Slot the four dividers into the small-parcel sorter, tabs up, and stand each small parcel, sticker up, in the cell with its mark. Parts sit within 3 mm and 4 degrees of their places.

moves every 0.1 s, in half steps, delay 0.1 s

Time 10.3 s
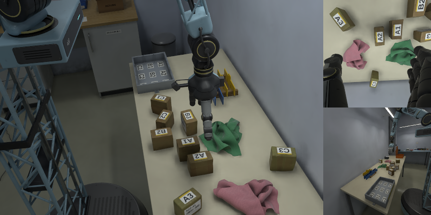C538 R522683466500600500496500600152t500408676i530590678m500590678r470590678e484504466

hold
Ri500503499r500503499
Ri500513494r500513494
Ri500520490r500520490
Ri500528483r500528483
Ri500522485r500522485
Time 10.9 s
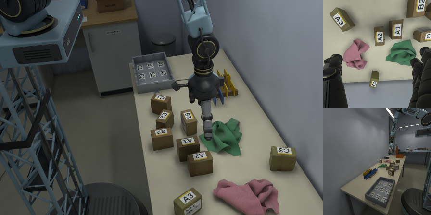C538 R522683466500600500496500600152t500408676i530610669m500590678r470610669e484504466

Ri500512491r500512491
Ri500506494r500506494
hold
hold
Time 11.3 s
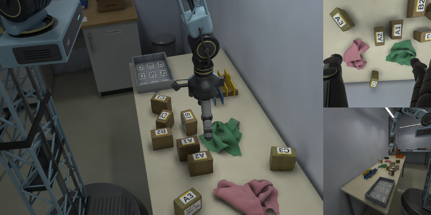C538 R522683466500600500496500600152t500407676i530621660m500590678r470621660e484504466

R501492506500498500500t500504500m500497500
R503478517500494500500t500507500m500493500
R507472542500486500500t500510500m500490500
R513478571503478500500t500510499m500490499
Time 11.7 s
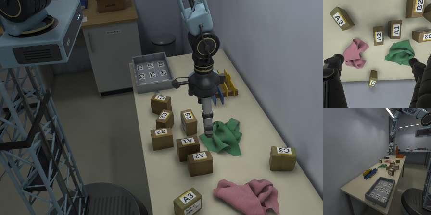C538 R522680469500600500492500600145t500414676i530619662m500583679r470619662e483502468

R519494600503468500500t500510499m500490499
R523506615503462502500t500508500m500490500
R524516626503460502500t500507500m500490500
R524522626503460502500t500506500m500489500
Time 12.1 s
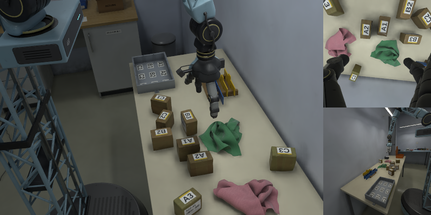C538 R527680491499600502468498595122t500425676i530619662m500570678r470619662e487503478

R522526627504458501500t500507500m500488500
R523530625504458501500t500507500m500488500
R523532625504460501500t500508500m500488500
R524534624502460501500t500508500m500489500
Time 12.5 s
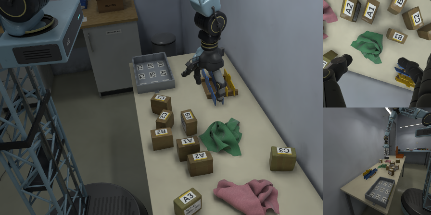C538 R532686516497600504442495582101t500432676i530619662m500556678r470619662e494511489

R524534624502460501500t500509500m500489500
R524536624504460501500t500509499m500489500e530554564
R522538622504462501500t500509500m500488500e530558561
R522540620503462502500t500510500m500488500
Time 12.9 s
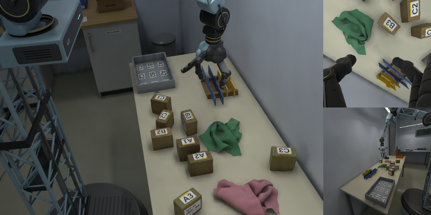C538 R537693541494600504422493562078t500441676i530619662m500543678r470619662e500522502

R522540622502460501500t500510500m500488500
R524544621502460501500t500510500m500488500
R524544621502462501500t500510500m500488500
R522546620503462502500t500511500m500488500
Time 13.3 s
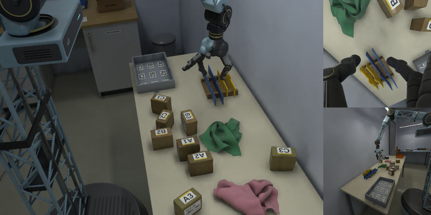C538 R541702565491600503408491539053t500452676i530619662m500529678r470619662e506537513

R522546620503462502500t500512500m500488500
R520550618502462501500t500512500m500495500
R522552617502462501500t500512500m500495500
R522556617502462501500t500512500m500498500
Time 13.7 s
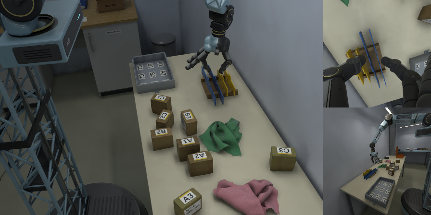C538 R545710586488599501402488516032t500464676i530619662m500519678r470619662e508552523

R520554606502466501500t500513500
R516552591501472498500t500509500
R512546565501480498500t500506498i500504496m500489496r500504496
R508538540501486498500t500502500i500506495m500499500r500506495
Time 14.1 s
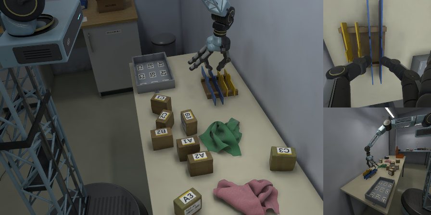C538 R549722607486599498401486492015t500477676i530619662m500515678r470619662e506577540

R506524519t500504500m500502501
R503510507t500506498i500504496m500495498r500504496
R500502500501500498500t500513495i500498502m500482492r500498502
Rt500501500i500501499m500503500r500501499
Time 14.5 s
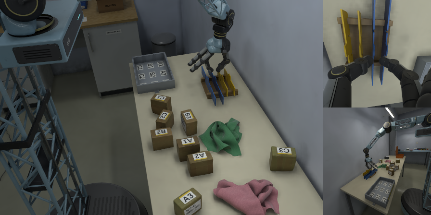C538 R550726610487599498401487489002t500483674i530622659m500508675r470622659e505581542

Rt500498502i500502498m500509503r500502498
R502498501
R506498502 B498500500
R512500501 B494500500
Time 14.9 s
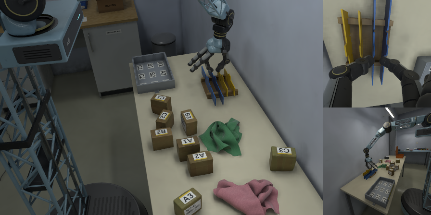C538 R550725610487599498401487489012t500481676i530624657m500516678r470624657e505581542

R518500498 B490500500
R520498500 B488500500
R522498501 B488500500
R519500501 B489500500
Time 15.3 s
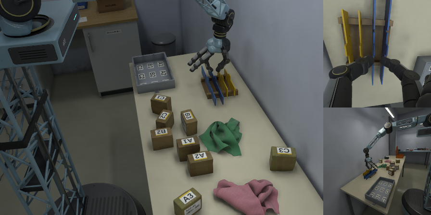C538 R550725610487599498401487489012t500481676i530624657m500517678r470624657e501584543

R514500501 B493500500
hold
R503500500
hold
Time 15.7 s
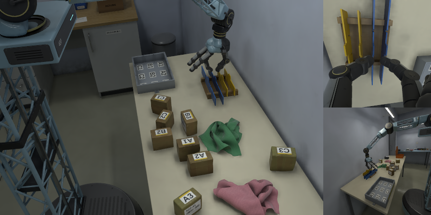C538 R550726610487599499401487489012t500481676i530624657m500517678r470624657e499586543

hold
hold
hold
hold
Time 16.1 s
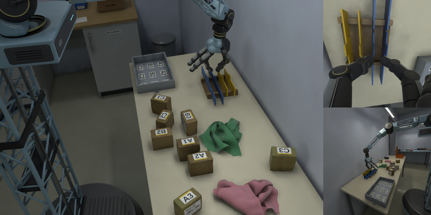C538 R550726610487599498401487489012t500481676i530624657m500517678r470624657e499586543

Re501500498
hold
Re502502497
Re502502497
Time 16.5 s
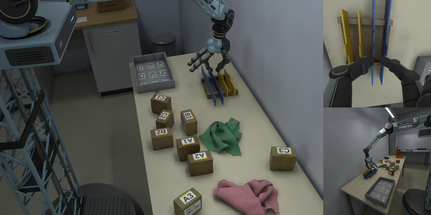C538 R550726610487599498401487489012t500481676i530624657m500517678r470624657e499586543

Re502502494
Re502500494
Re502502497
R501496498e502500497
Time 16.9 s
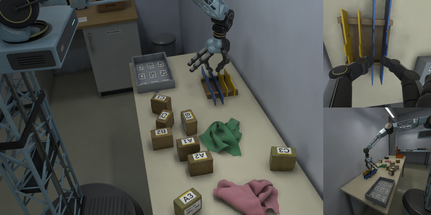C538 R550726610487599499401487489012t500481676i530624657m500517678r470624657e499586542

Re505506494
R500496500e501504491
Re501506491
Re502508494
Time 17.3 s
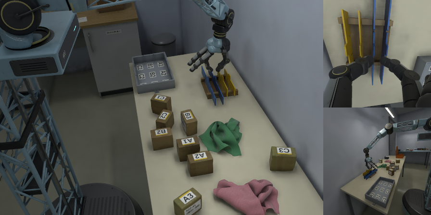C538 R550725610487599499401487489012t500481676i530624657m500517678r470624657e500586541

Re502508494
Re499508494
Re501510496
Re500510493
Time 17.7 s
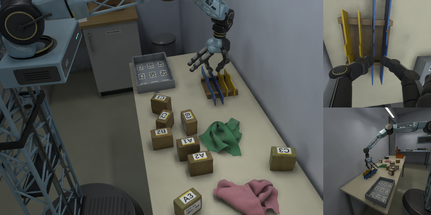C538 R550725610487599498401487489012t500481676i530624657m500517678r470624657e500588539

R500498500e499510492
Re499512492
Re499512492
Re497512493
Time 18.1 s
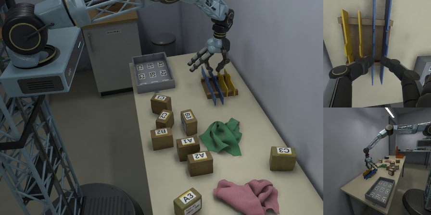C538 R550725610487599499401487489012t500481676i530624657m500517678r470624657e500590537

Re497512493
Re497514493
Re497512493
Re496514495
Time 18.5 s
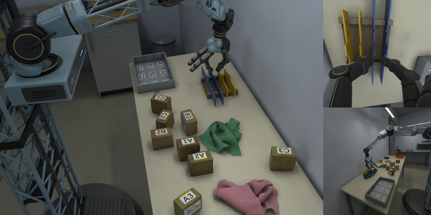C538 R550725610487599499401487489012t500481676i530624657m500517678r470624657e499592536

Re495514494
Re496516492
Re496514492
Re495514494
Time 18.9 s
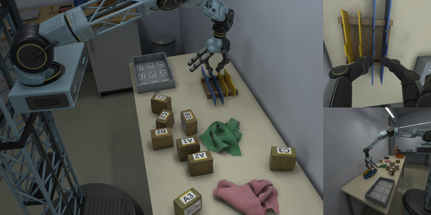C538 R550725610487599499401487489012t500481676i530624657m500517678r470624657e498595534

Re495518494
Re493518493
Re493518493
Re493520493
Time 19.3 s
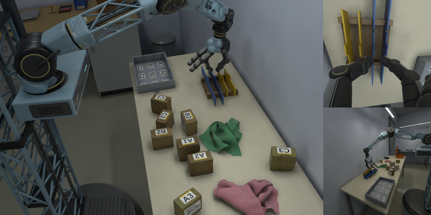C538 R550725610487599499401487489012t500481676i530624657m500517678r470624657e497598533

Re493520493
Re492520494
R500500500e492520494
Re494520495
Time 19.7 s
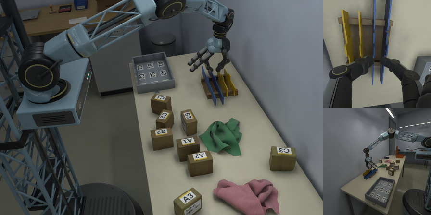C538 R550725610487599499401487489012t500481676i530624657m500517678r470624657e495602531

Re494518495
Re495516496
Re495516496
R500502500e495514496
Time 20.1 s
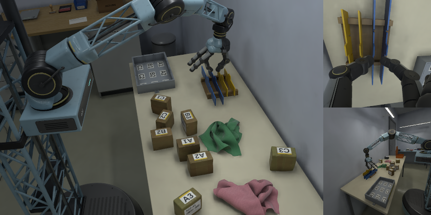C538 R550725610487599499401487489012t500481676i530624657m500517678r470624657e494605530

Re497512498
Re497510498
Re497510498
Re497510498
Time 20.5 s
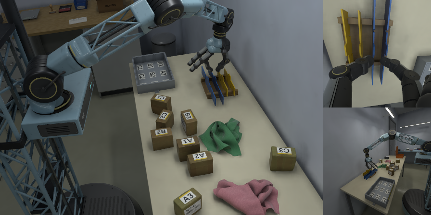C538 R550725610487599498401487489012t500481676i530624657m500517678r470624657e494607530

hold
Re498506499
hold
hold
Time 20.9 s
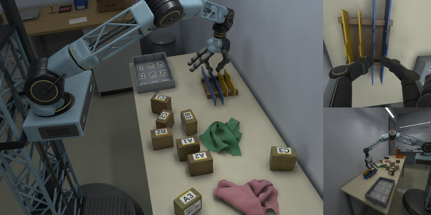C538 R550726610487599498401487489012t500481676i530624657m500517678r470624657e493608529

hold
hold
hold
R498500499500510500500
R497498498500522500500
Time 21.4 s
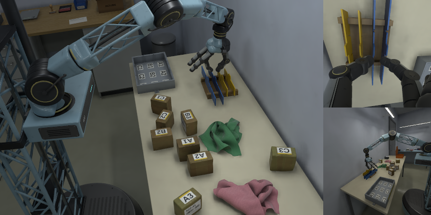C538 R550725610487599499401487489012t500481676i530624657m500517678r470624657e493608529

R497498498500538500500
R495498496500550500500
R494500495500562500500
R492500497500570500500
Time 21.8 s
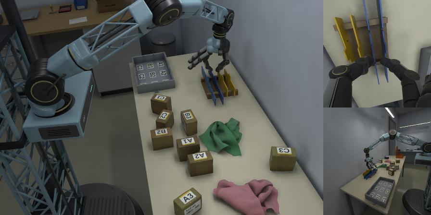C538 R549725610487599502402487518012t500481676i530624657m500517678r470624657e491604529

R494500495500574500500
R491502496500574500500
R491502496501572498500
R492502497501572498500
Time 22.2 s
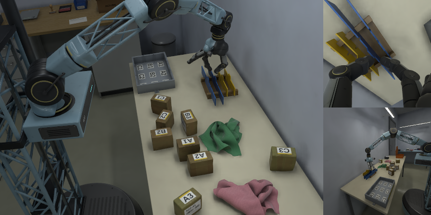C538 R548726609490599508424488564012t500481676i530624657m500517678r470624657e488597529

R492502497500574500500
R491502496500574500500
R491500496500574500500
R491502496500572500500
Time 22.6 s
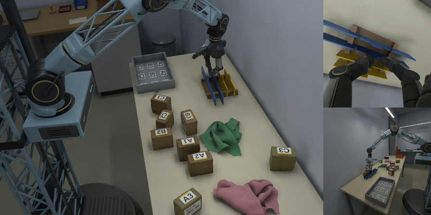C538 R547726609495599511459488590012t500481676i530624657m500517678r470624657e484592532

R492502497500572500500
R491504499500574500500
R491500499500574500500
R490502497500574500500
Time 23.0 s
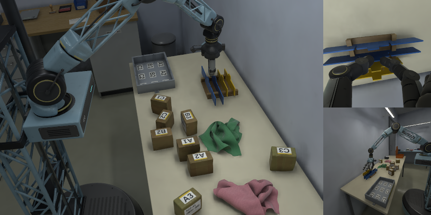C538 R545727608501599512509488599012t500481676i530624657m500517678r470624657e478586538

R492502497500572500500
R490504497498572499500
R492504497498574499500
R491504499500574500500
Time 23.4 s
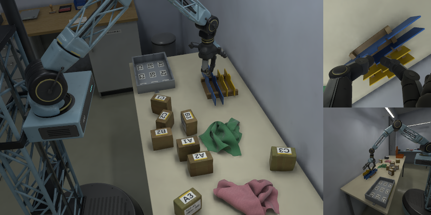C538 R543727607508599509562488578012t500481676i530624657m500517678r470624657e468582549

R491502499500574500500
R491504499498572499500
R492504501498564499500
R493504500498554499500
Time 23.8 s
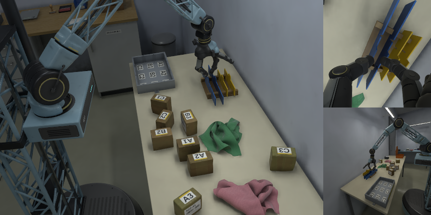C538 R542728607511599504592488537012t500481676i530624657m500517678r470624657e461581559

R497504498500540500500
R497504498500528500500
R498502499500514500500
hold
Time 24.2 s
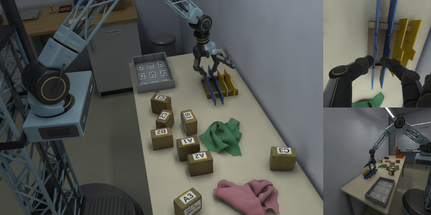C538 R541729607512599501598488513012t500481676i530624657m500517678r470624657e459582563

hold
hold
hold
R500512500
R500522500
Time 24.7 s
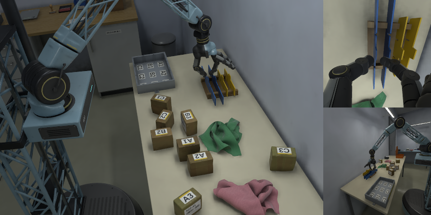C538 R541729607512599501599488511012t500481676i530624657m500517678r470624657e458582564

R500534500
R500534500501498498500
R500532500
R500522500
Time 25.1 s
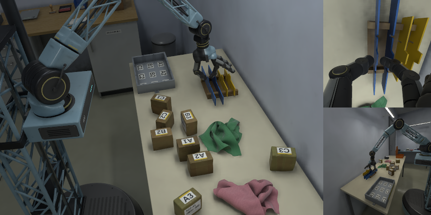C538 R541736607513599501598487512012t500481676i530624657m500517678r470624657e461586565

R500510500
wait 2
Rt500502500m500499500
Rt500505500m500496500
Rt500505500
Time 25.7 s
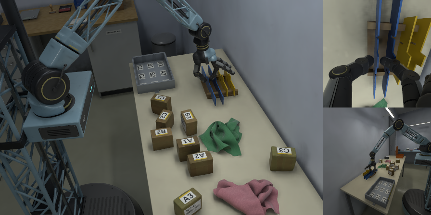C538 R541737607513599502598487512011t500482676i530624657m500516678r470624657e461587565

Rt500505500m500496500
Rt500505500m500496500
Rt500505500m500496500
Rt500501500m500499500
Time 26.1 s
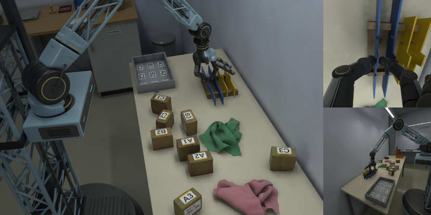C538 R541737607513599502598487512003t500487676i530624657m500512678r470624657e461587565

Rt500509495i500497503m500485493r500497503
Rt500518490i500493506m500471484r500493506
Rt500526485i500493506m500462476r500493506
R501498498t500524486i500492506r500492506
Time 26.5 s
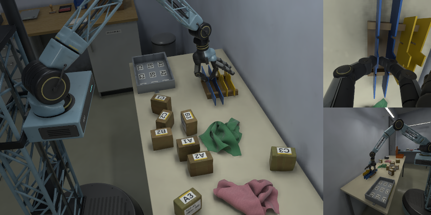C538 R541737607513599502598487512000t500489675i530620661m500510677r470620661e461587565

R501484498t500524487i500492506r500492506
R497468500i500492506r500492506
R486448509i500492505r500492505
R470440520i500492505r500492505
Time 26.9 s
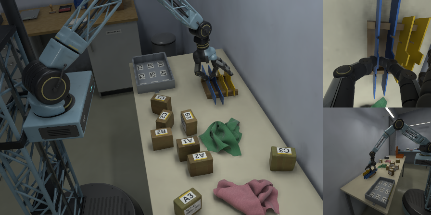C538 R541734607513599502598487512000t500490675i530611668m500510677r470611668e459583564

R446444537i500492505r500492505
R425456549497498500500i500492505r500492505
R411468559
R408476562
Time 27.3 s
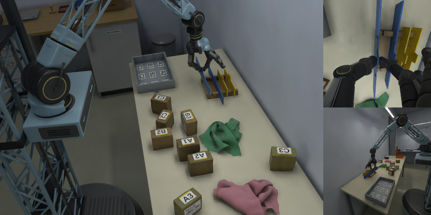C538 R529723615513599501598487513000t500490675i530602673m500510677r470602673e448576567

R409482560
R409486560497498500500
R407490561
R405490562
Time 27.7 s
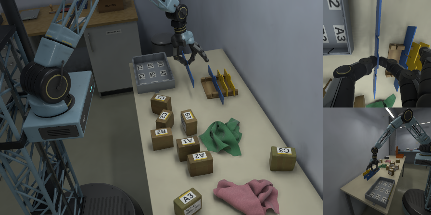C538 R511720627513599500598487514000t500490675i530600675m500510677r470600675e435572573

R407494561500498500500
R409496560
R409502560499498502500
R409504560497498500500
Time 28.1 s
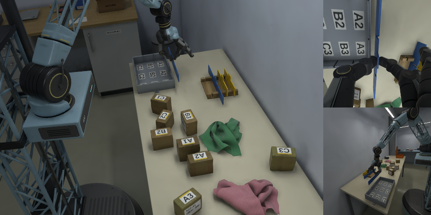C538 R493719640513599500598487515000t500490675i530600675m500510677r470600675e424571579

R418508555
R431512544500498500500
R453516530
R472518519
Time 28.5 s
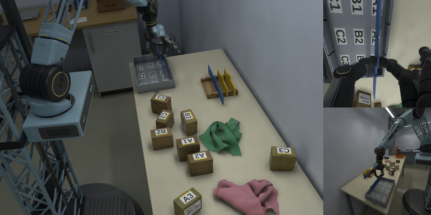C538 R477721650513599499598487516000t500490675i530600675m500510677r470600675e416573585

R487512508
R496504502
hold
hold
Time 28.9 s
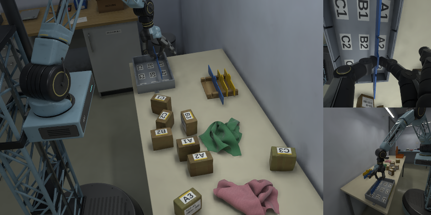C538 R475723652513599499598487516000t500490675i530600675m500510677r470600675e416574586

hold
R498498503
R494498508
R495500511
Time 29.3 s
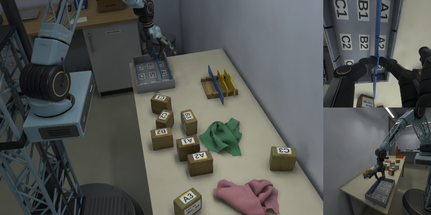C538 R474723652513599499598487516000t500490675i530600675m500510677r470600675e416574586

R497500508
R499500502
hold
hold
